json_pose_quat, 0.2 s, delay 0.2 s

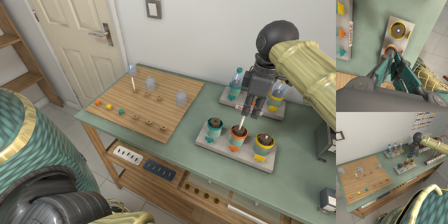R 613 -377 198, 0 -1 -100, -99 -14 0, 7. Camera 120 -429 627, 56 45 -70, 59 -81 -5
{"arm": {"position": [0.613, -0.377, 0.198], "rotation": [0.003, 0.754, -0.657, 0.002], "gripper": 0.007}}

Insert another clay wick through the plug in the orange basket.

{"arm": {"position": [0.613, -0.378, 0.154], "rotation": [0.001, 0.754, -0.657, 0.006], "gripper": 0.006}}
